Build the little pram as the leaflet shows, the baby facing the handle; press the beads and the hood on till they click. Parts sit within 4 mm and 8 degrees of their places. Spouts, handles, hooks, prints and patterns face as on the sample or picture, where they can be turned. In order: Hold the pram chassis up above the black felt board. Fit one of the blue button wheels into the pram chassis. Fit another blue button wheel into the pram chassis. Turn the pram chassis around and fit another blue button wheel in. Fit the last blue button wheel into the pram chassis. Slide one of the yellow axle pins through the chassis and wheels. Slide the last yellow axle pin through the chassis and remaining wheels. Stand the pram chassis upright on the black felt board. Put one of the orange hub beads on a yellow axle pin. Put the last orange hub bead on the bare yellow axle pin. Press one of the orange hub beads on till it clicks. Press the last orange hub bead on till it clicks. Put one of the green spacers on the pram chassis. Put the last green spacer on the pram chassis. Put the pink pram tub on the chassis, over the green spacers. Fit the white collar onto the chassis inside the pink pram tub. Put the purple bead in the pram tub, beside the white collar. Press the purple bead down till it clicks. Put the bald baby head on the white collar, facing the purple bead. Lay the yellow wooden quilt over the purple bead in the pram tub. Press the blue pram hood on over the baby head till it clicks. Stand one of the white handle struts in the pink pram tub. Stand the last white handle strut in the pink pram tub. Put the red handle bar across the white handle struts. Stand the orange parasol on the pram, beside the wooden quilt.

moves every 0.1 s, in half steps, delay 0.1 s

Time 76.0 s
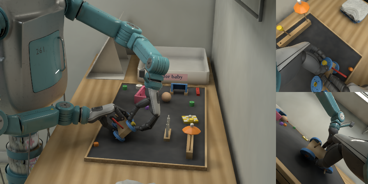C522 R488685632569572510571430509026t515520624i515577625m506545563e385657575 L499678623427568491435436541027t515474624i524432625m506432625e491619705

L508492501
L520482503499500497500
L540472502501500492500
L555466501502500484500
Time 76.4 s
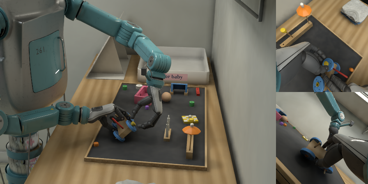C522 R488685632569572510571430510026t515520624i515577625m506545563e385657575 L502676624428569491434437541027t515474624i524432625m506432625e492618705

L562466499503500475500
L563472497505500468500e512464491
L563476495504500465500e512464491
L563478495504500465500
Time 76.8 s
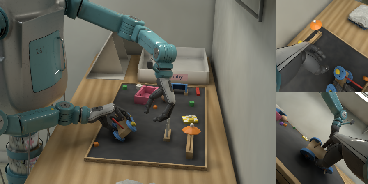C522 R488685632569572510571431510026t515520624i515577625m506545563e385656575 L516669623443582493423450539027t515474624i524432625m506432625e494612703

L563480497505500463500
L561478496505502463500
L561478496504502465500
L562480495504500465500
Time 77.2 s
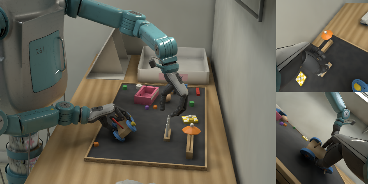C522 R488685632569572510571430509026t515520624i515577625m506545563e385657575 L532665623469595496412473539027t515474624i524432625m506432625e496605701

L562480495505500463500
L559482496504500465500
L554496498503500469500
Rt501516497i503477494 L544514497503500474500
